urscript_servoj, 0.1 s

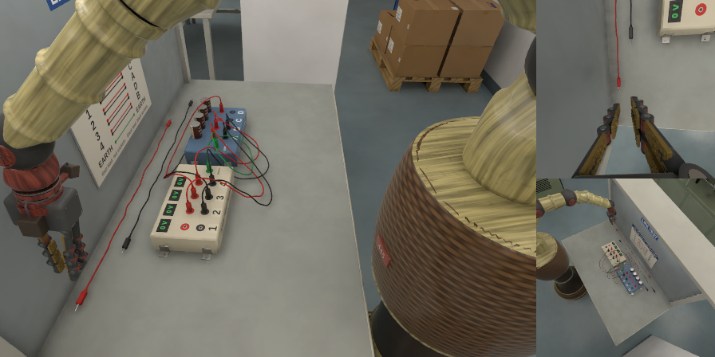R joints 4 48 38 45 7 42 -91, 806 -30 175, 13 7 -99, -98 13 -12, 22. Torso joints 416. Base. Camera 459 359 730, -7 -73 -68, -100 9 0
servoj([0.0686, 0.8376, 0.6630, 0.7772, 0.1192, 0.7327, -1.5961])
rq_move(213)
set_torso([0.416])
set_base([0.000, 0.000, 0.0000])

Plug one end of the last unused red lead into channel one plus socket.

servoj([0.0708, 0.9844, 0.6088, 0.6776, 0.1198, 0.7250, -1.5986])
set_base([0.000, 0.000, 0.0001])
